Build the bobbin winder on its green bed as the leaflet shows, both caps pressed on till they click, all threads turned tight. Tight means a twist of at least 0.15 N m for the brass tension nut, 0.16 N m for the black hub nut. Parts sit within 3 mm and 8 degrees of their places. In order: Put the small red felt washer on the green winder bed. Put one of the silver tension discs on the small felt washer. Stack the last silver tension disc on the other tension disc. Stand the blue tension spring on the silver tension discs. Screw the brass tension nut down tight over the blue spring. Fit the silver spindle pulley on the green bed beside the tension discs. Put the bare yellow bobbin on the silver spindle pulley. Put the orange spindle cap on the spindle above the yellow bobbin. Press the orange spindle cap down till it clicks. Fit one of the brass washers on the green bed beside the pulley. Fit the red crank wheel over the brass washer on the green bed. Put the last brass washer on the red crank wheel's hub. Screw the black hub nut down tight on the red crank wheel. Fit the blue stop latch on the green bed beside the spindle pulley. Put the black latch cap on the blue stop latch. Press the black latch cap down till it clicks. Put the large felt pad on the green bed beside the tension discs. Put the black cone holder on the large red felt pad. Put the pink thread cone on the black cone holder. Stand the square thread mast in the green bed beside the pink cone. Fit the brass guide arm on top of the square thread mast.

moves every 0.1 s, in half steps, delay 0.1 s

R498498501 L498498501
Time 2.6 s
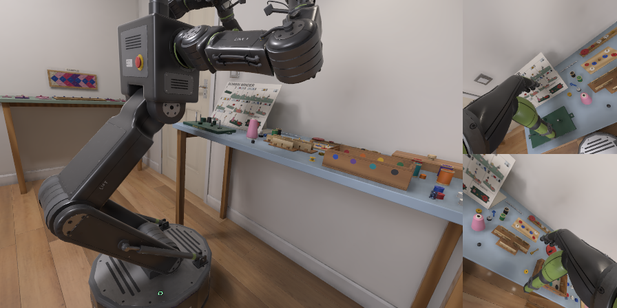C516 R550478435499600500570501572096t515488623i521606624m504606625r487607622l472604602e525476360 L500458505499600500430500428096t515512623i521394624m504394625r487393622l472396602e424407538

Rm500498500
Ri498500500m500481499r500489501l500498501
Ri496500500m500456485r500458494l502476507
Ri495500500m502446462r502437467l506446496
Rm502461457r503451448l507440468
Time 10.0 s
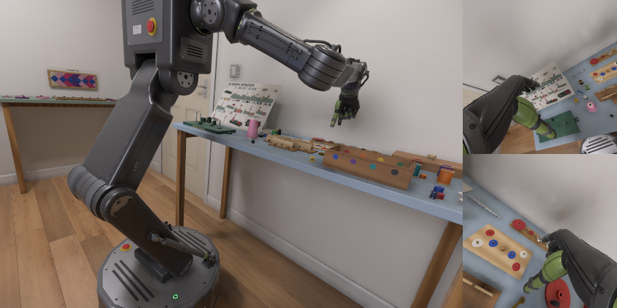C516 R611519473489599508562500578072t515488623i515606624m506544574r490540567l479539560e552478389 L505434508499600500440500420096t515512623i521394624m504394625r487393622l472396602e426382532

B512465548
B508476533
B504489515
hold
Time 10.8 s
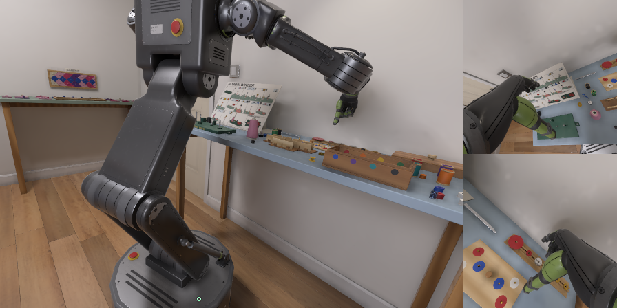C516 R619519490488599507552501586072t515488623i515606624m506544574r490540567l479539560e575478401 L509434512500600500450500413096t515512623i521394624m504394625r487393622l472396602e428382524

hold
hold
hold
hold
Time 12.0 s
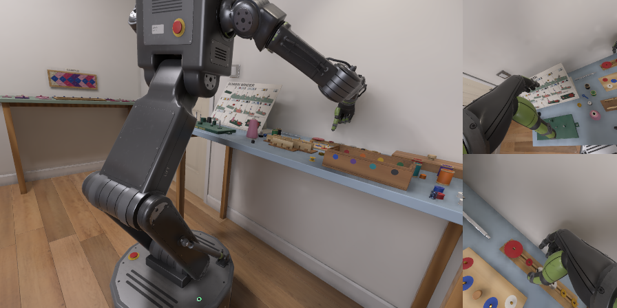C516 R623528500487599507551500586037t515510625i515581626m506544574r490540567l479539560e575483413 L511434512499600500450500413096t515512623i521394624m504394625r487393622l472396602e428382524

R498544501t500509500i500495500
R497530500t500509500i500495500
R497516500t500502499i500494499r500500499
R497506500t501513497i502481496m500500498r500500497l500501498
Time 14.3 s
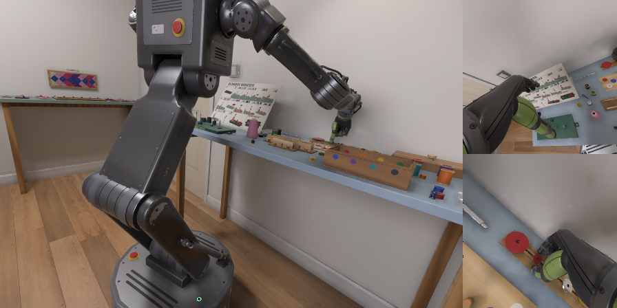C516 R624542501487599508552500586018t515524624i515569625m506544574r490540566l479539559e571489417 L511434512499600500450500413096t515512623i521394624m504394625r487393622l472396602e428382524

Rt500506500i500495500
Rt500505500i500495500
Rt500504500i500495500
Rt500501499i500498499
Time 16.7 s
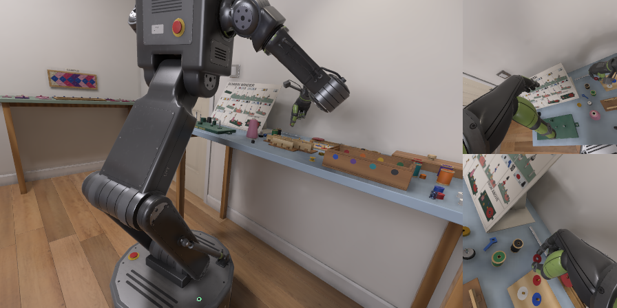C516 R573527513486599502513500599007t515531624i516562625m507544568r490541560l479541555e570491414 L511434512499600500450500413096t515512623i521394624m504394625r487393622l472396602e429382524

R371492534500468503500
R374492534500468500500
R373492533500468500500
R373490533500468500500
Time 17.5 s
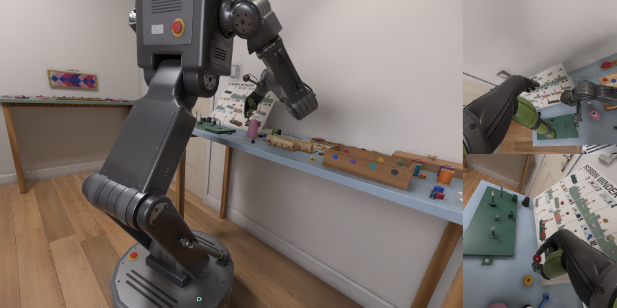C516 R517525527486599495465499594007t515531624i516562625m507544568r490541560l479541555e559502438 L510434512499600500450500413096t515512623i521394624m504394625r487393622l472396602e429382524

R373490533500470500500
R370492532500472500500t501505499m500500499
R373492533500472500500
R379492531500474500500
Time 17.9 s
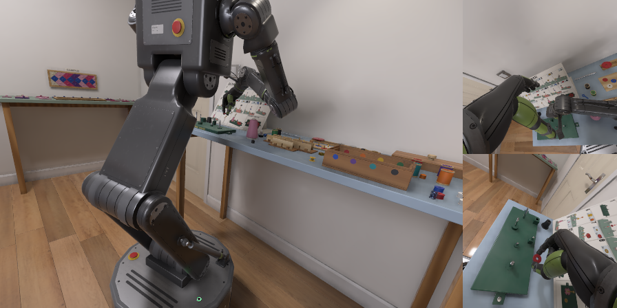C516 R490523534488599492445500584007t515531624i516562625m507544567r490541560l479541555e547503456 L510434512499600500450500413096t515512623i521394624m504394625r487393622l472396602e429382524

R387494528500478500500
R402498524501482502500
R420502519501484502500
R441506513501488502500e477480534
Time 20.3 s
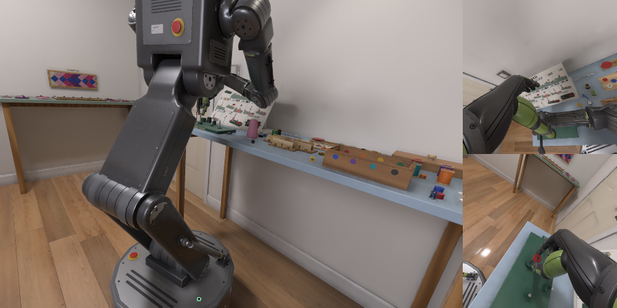C516 R459527541488599489429500570007t516531624i516562625m507544567r490541560l479541555e532497476 L510434512499600500450500413096t515512623i521394624m504394625r487393622l472396602e429382524

hold
R499502498
hold
R500502497
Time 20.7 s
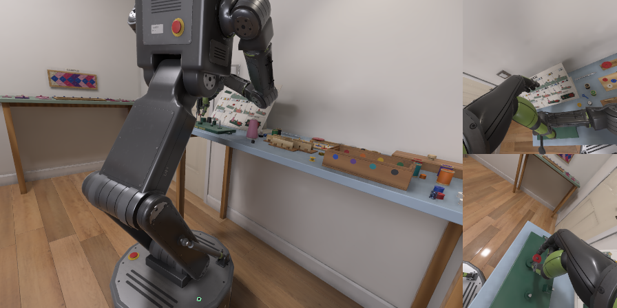C516 R459528541489599489429500570007t516531624i516562625m507544567r490541560l479541555e532497476 L510434512499600500450500413096t515512623i521394624m504394625r487393622l472396602e429382524

R500506497
R500508497
R500508500
R500510500
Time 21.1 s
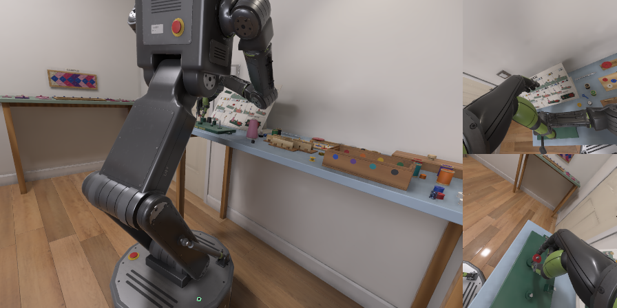C516 R459529541489599489429500570007t516531624i516562625m507544567r490541560l479541555e532498475 L510434512499600500450500413096t515512623i521394624m504394625r487393622l472396602e429382524

R500510497
R500510497
R500510497
R500508497
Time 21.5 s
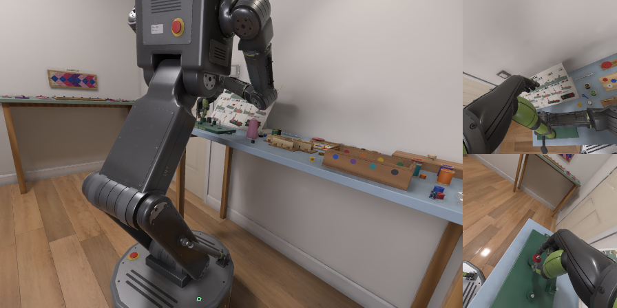C516 R459532541489599489429500570007t516531624i516563626m507544567r490541560l479541555e532498475 L510434512499600500450500413096t515512623i521394624m504394625r487393622l472396602e429382524

R500508497
R499508498
R500510500
R502508499
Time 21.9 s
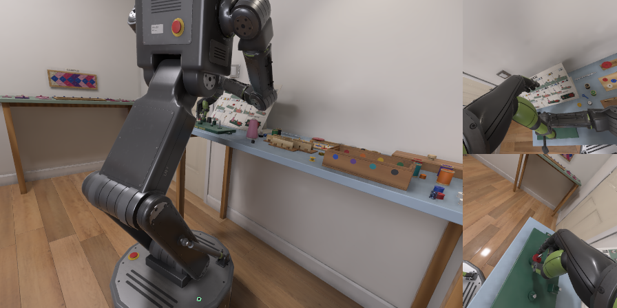C516 R459534541488599489429500570007t516531624i516563626m507544567r490541560l479541555e531499474 L510434512499600500450500413096t515512623i521394624m504394625r487393622l472396602e429382524

R500508497
R500510497
R500510497
R500506497
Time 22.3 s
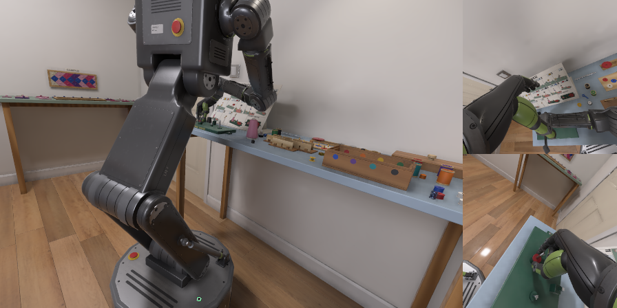C516 R459537541488599489429500570007t516531624i516563626m507544567r490541560l479541555e531500473 L510434512499600500450500413096t515512623i521394624m504394625r487393622l472396602e429382524

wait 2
Rt500502499i500497499
Rt500499500i500499500
Rt500498500i500502500
Rt500496500i500504500
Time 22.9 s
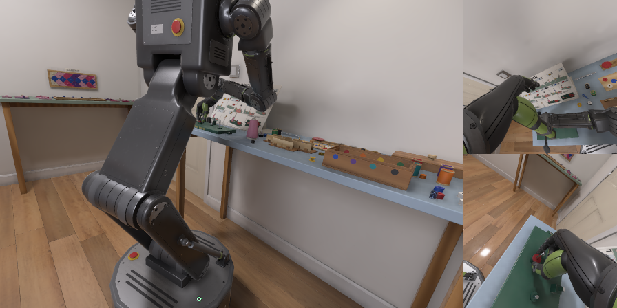C516 R459537541488599489429499570008t516530624i515563625m507544567r490541560l479541555e531500473 L510434512499600500450500413096t515512623i521394624m504394625r487393622l472396602e429382524

Rt500490500i500511500m500500502r500500501l500500501
R499500498i500512500m500499503r500500502l500500502
Rt499494500i499507500m500500505r500500503
Ri499501500m500500505l500500502
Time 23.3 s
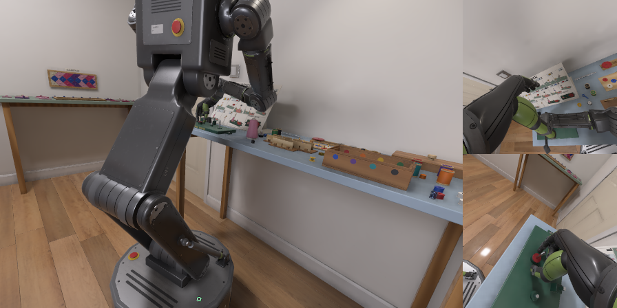C516 R459538541489599489429500570021t516522624i516573626m507544569r490541561l478541556e531500473 L510434512499600500450500413096t515512623i521394624m504394625r487393622l472396602e429382524

R499496498r500500502
Rr500500502l500500502
R499488498
R500474500r500500502l500499501
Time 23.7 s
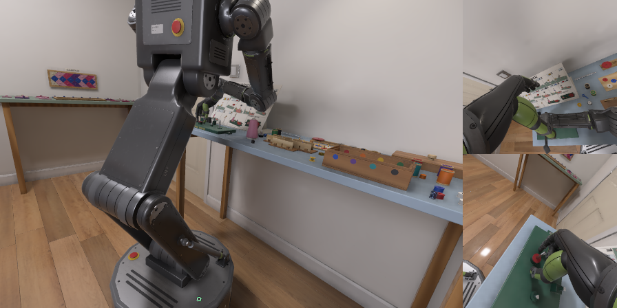C516 R459538541488599489429500570024t515520624i515574626m507544574r490541564l478540558e531500473 L510434512499600500450500413096t515512623i521394624m504394625r487393622l472396602e429382524

R502454499r500499501
R504434499
R532438489500506500500l501499501
R577462476500514500500
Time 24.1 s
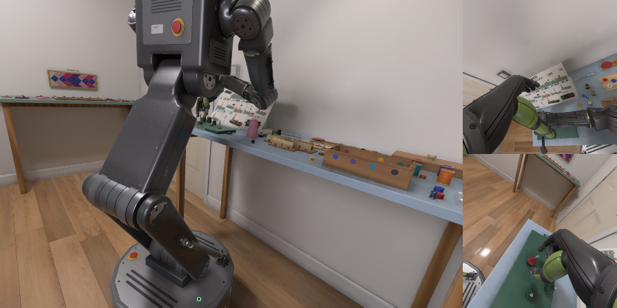C516 R460528541488599489429500570024t515520624i515574626m507544574r490540566l478540559e532497475 L510434512499600500450500413096t515512623i521394624m504394625r487393622l472396602e429382524

R613486465500522500500
R625496458500524500500
R625502458500524500500
R625504461500526500500
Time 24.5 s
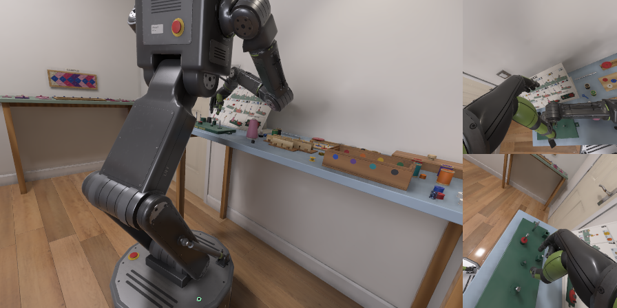C516 R481524535487599491440499580024t515520624i515574626m507544574r490540566l479539560e548498464 L510434512499600500450500413096t515512623i521394624m504394625r487393622l472396602e429382524

R625504461499528498500
R623504462499528498500
R622504461500528500500
R624504460500528500500
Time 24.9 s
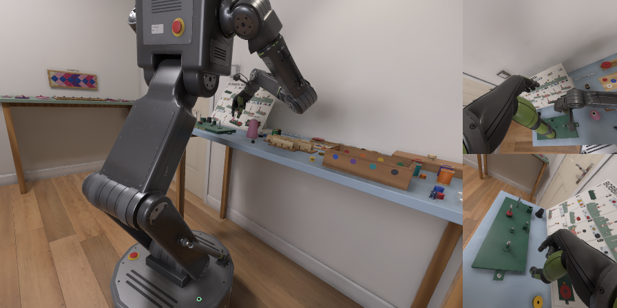C516 R509525527486599494457499590024t515520624i515574626m507544574r490540566l479539560e562496444 L510434512499600500450500413096t515512623i521394624m504394625r487393622l472396602e429382524

R625504461499530498500
R623504462499530498500
R623504462499530498500
R622504461499532498500
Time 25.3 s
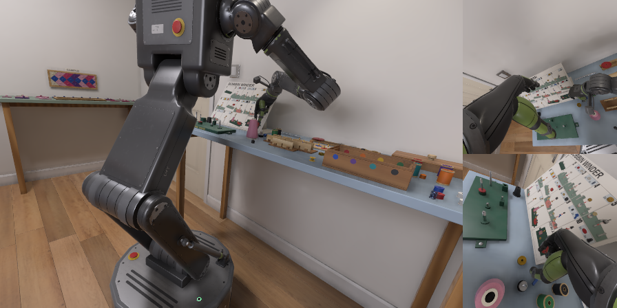C516 R537526519485599497479500598024t515520624i515574626m507544574r490540566l479539560e571490425 L511434512499600500450500413096t515512623i521394624m504394625r487393622l472396602e429382524

R622504461499532498500
R622502461500530497500
R623502462500530497500
R623504462500530500500
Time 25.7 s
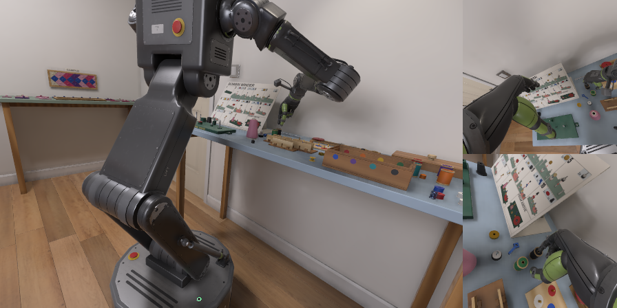C516 R565528511486599500502500600024t515520624i515574626m507544574r490540566l479539560e575482412 L511434512499600500450500413096t515512623i521394624m504394625r487393622l472396602e429382524

R622504461500530500500
R622502461499528498500
R622502461499528498500
R623502462500528497500
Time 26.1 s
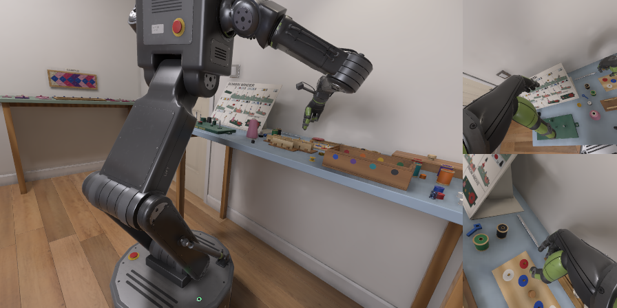C516 R593529504485599503524501597024t515520624i515574626m507544574r490540566l479539560e577477405 L511434512499600500450500413096t515512623i521394624m504394625r487393622l472396602e429382524

R618506461500526497500
R607508464499522498500
R592512470499518498500
R574516476499516498500
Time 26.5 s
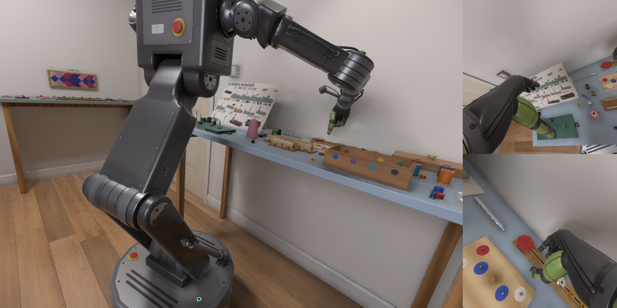C516 R619531496487599506543500590024t515520624i515574626m507544574r490540566l479539560e577476407 L511434512499600500450500413096t515512623i521394624m504394625r487393622l472396602e429382524

R551522482500512497500
R529526492500506497500
R510522497499504498500
R500510500499502498500
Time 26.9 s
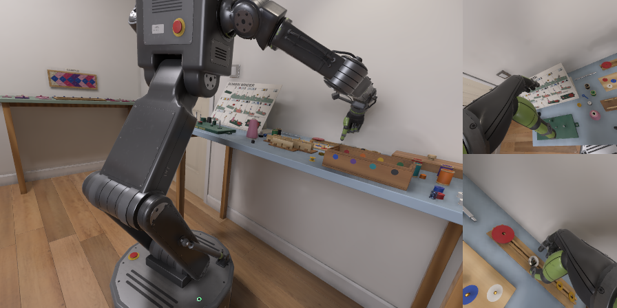C516 R632536493487599507550500586024t515520624i515574626m507544574r490540566l479539560e577478412 L511434512499600500450500413096t515512623i521394624m504394625r487393622l472396602e428382524

R497502500
hold
hold
R497496500
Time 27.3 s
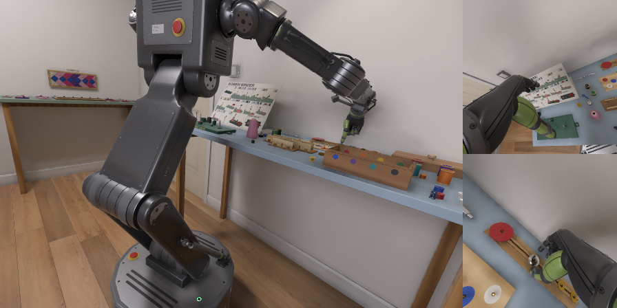C516 R633538493488599507551500586024t515520624i515574626m507544574r490540566l479539560e577479413 L511434512499600500450500413096t515512623i521394624m504394625r487393622l472396602e428382524

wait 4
R494494499
hold
hold
hold
R497504500
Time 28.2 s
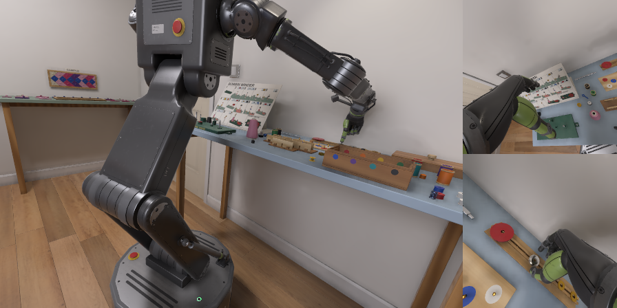C516 R632538493488599507551500586024t515520624i515574626m507544574r490540566l479539560e577479413 L510434512499600500450500413096t515512623i521394624m504394625r487393622l472396602e428382524

R496512501
R496516501
R496514498
R496508498
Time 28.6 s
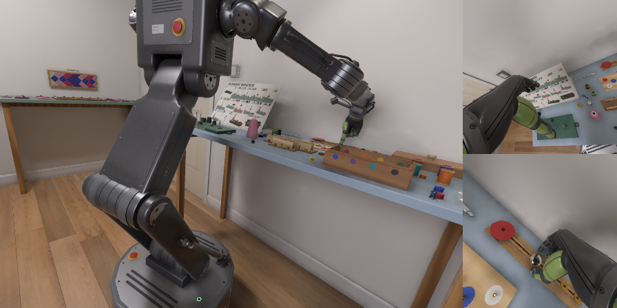C516 R632541493488599507551500586024t515520624i515574626m507544574r490540566l479539560e576480413 L511434512499600500450500413096t515512623i521394624m504394625r487393622l472396602e428382524

R497502500
hold
hold
Rt500505500i500494500
hold
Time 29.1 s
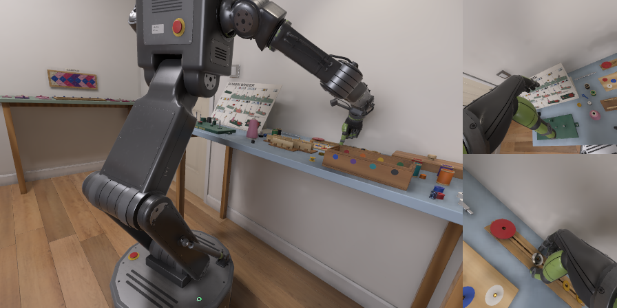C516 R632542493488599507551500586024t515520624i515574626m507544574r490540566l479539560e576481414 L510434512499600500450500413096t515512623i521394624m504394625r487393622l472396602e428382524

Ri500494500
R499496498t500504500i500494500
Ri501494500
Rt500504500i501493500
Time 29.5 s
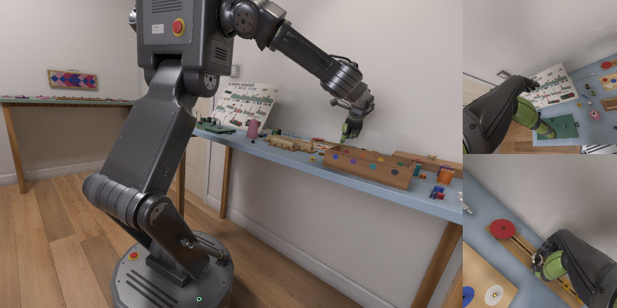C516 R632542493488599507551500586015t515525624i515566626m507544574r490540566l479539560e576481414 L511434512499600500450500413096t515512623i521394624m504394625r487393622l472396602e428382524

Rt500502500i500496499
Rt500505499i500494498m500500498r500500498l500500498
Ri501495498m500500497r500500497
Rt501508498i501493498m500500497r500500497l501500497
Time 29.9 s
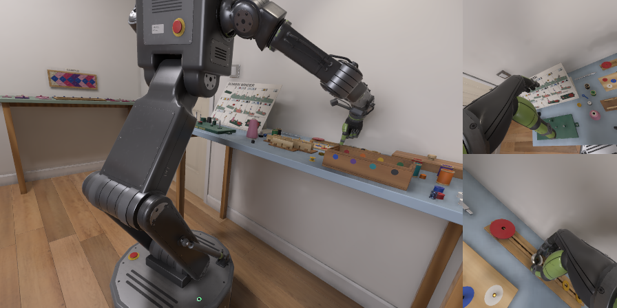C516 R632542493488599507551500586014t515525625i515564626m507544573r490540565l479539559e576481414 L510434512499600500450500413096t515512623i521394624m504394625r487393622l472396602e428382524

Ri501493499m500500497r500500497
Rm500500497l500501498
hold
Rt500506499m500500498r499501498l500501499
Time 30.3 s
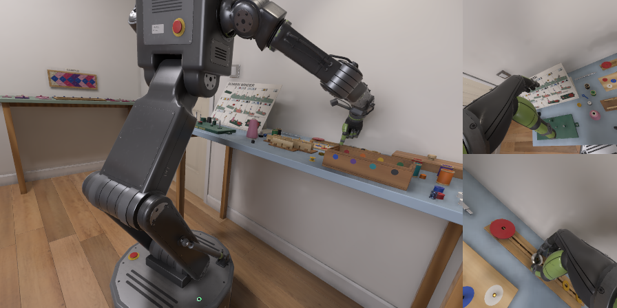C516 R632542493488599507551500586013t515526624i515564626m507544569r491540562l479539556e576481414 L510434512499600500450500413096t515512623i521394624m504394625r487393622l472396602e428382524

R497482500
R493466500500498500500
R476452505500494500500
R452448512500488500500e507476473
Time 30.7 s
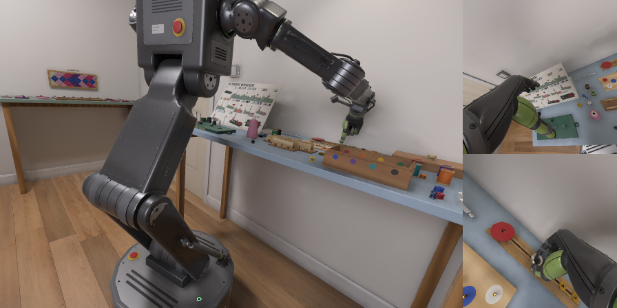C516 R632539493488599507551500586013t515526624i515564626m507544567r490541560l479540555e577480413 L511434512499600500450500413096t515512623i521394624m504394625r487393622l472396602e428382524

R422454522500484500500e507476468
R398466530500480500500
R383478536500478500500
R378486536500476500500
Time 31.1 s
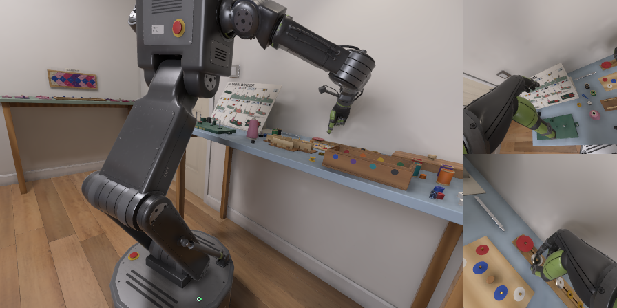C516 R613530498488599505538500592013t515526624i515564626m507544567r490541560l479540555e578475406 L510434512499600500450500413096t515512623i521394624m504394625r487393622l472396602e428382524

R374490537501474502500
R374490537501472502500
R375492536501472502500
R377492538500472500500
